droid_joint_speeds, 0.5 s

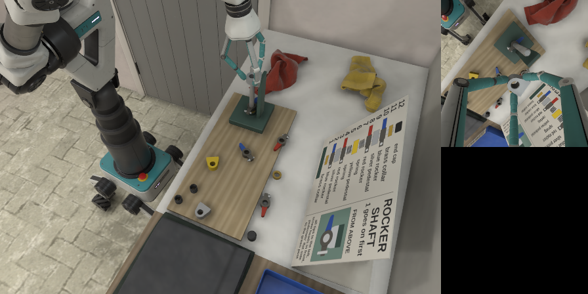R joints 147 -1 -117 99 133 -62 58, 524 144 261, 16 4 -99, 92 34 16, 34, tips 0 -20 197, 23 12 198, -21 11 198. Torso joints 281. Camera 843 -463 937, -33 45 -83, 85 53 -5

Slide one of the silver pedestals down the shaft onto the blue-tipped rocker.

[-0.02, -0.11, 0.13, -0.10, -0.03, -0.08, 0.28, 0.89, 0.000, 0.000, 0.000, 0.000, 0.000, 0.000, 0.000, 0.000, 0.000, -0.001]
